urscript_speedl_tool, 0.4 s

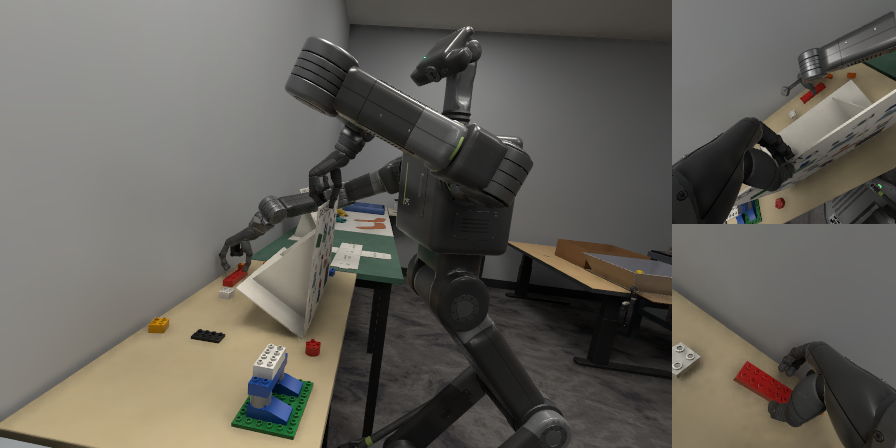R -289 346 1052, 1 100 0, -99 1 11, 46, tips 15 16 124, 24 77 125, 6 78 125, -10 40 66, -21 39 60. L -15 96 882, 15 99 -1, 98 -16 -12, 0, tips 15 -36 124, 23 -49 125, 6 -49 123, -10 -43 56, -22 -42 51. Base. Camera 390, 2 16 99, 100 -10 0

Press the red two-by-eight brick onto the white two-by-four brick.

speedl(in_tool([0.001, 0.001, 0.052, 0.00, 0.00, 0.00]), a=5) # right
rq_move(173) # right
set_thumb([0.000, 0.014, 0.000]) # right
set_index([0.000, -0.017, 0.000]) # right
set_middle([0.000, -0.014, 0.002]) # right
set_ring([0.000, 0.000, 0.000]) # right
set_little([0.000, 0.000, 0.000]) # right
speedl(in_tool([0.000, 0.000, 0.000, 0.00, 0.00, 0.00]), a=5) # left
rq_move(255) # left
set_thumb([0.000, 0.000, 0.000]) # left
set_index([0.000, 0.000, 0.000]) # left
set_middle([0.000, 0.000, 0.000]) # left
set_ring([0.000, 0.000, 0.000]) # left
set_little([0.000, 0.000, 0.000]) # left
set_base([0.000, 0.000, 0.000])
